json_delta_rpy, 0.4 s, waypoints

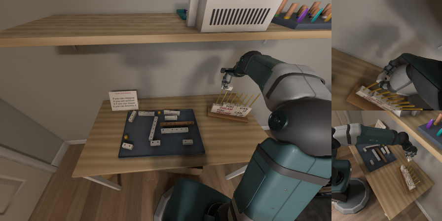R 681 124 1028, 2 3 -100, 99 14 3, 19, tips 15 28 124, 24 62 125, 6 63 125. Base. Head 26 49. Camera 11 207 1437, 60 28 -75, 43 -90 0

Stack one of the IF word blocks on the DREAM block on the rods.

{"arm": {"position": {"x": 2.2, "y": -0.4, "z": -7.2}, "rotation": {"roll": -0.6, "pitch": -0.8, "yaw": 0.9}, "grip": 0.05, "thumb": {"thumb_x": 1.5, "thumb_y": 11.2, "thumb_z": -3.0}, "index": {"index_x": -0.9, "index_y": -7.0, "index_z": -1.9}, "middle": {"middle_x": 0.5, "middle_y": -4.6, "middle_z": -1.5}}, "base": {"forward": 0.1, "left": 0.0, "turn_left": 0.0}}
